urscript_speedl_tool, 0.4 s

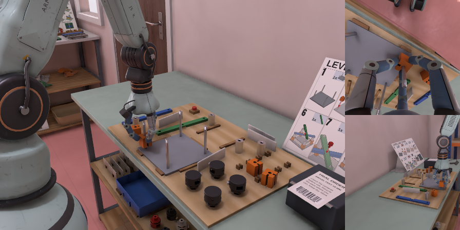R -97 455 827, 0 100 1, -54 -1 84, 28, tips 0 -18 145, 20 12 146, -21 12 146. Base. Camera 517, -1 42 91, 100 3 0

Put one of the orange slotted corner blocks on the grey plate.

speedl(in_tool([0.001, 0.001, 0.025, 0.00, 0.00, 0.00]), a=5)
rq_move(230)
set_thumb([0.000, -0.010, 0.004])
set_index([0.022, 0.009, 0.009])
set_middle([-0.023, 0.009, 0.008])
set_base([0.000, 0.000, 0.000])
